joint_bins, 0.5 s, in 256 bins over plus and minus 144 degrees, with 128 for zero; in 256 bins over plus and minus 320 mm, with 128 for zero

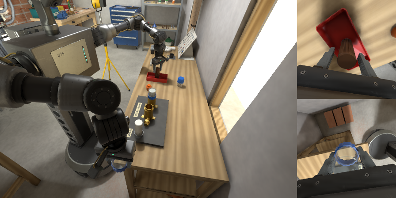R joints 121 30 -131 85 -68 29 -142, 590 -328 216, 0 0 -100, -98 -22 0, 58. L joints 116 68 -132 98 -71 7 88, 441 545 92, 0 0 -100, -50 -87 0, 62. Torso joints 690. Base. Camera 742 -485 692, -26 70 -66, 93 37 4

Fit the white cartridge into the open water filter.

128 128 128 128 128 128 128 108 134 128 131 129 120 131 128 176 128 128 128 128
